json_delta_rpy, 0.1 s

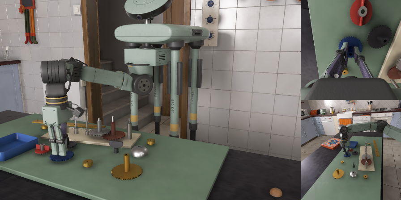R 804 133 51, 0 0 -100, -93 -36 0, 15. Base. Camera 1258 811 395, -79 -57 -24, -58 81 0

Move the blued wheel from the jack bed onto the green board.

{"arm": {"grip": 0.24}}
